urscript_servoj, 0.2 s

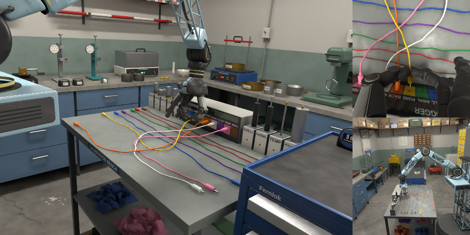R joints 14 53 17 88 -22 53 -70, 766 -46 904, -16 -6 -98, 11 99 -7, 0, tips 0 -14 158, 30 110 168, 0 8 160, -30 110 168. Torso joints 575. Base. Camera -106 -686 1242, 74 61 -29, 65 -76 6
servoj([0.2388, 0.9163, 0.2995, 1.5300, -0.3770, 0.9214, -1.2280])
rq_move(255)
set_thumb([0.000, -0.014, 0.158])
set_index([0.030, 0.110, 0.168])
set_middle([0.000, 0.008, 0.160])
set_ring([-0.030, 0.110, 0.168])
set_torso([0.575])
set_base([0.000, 0.000, 0.0000])

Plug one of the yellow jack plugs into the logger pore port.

servoj([0.2373, 0.9336, 0.3002, 1.4884, -0.3752, 0.9440, -1.2375])
set_thumb([0.000, -0.012, 0.157])
set_middle([0.000, 0.004, 0.158])
set_base([0.000, 0.000, 0.0002])
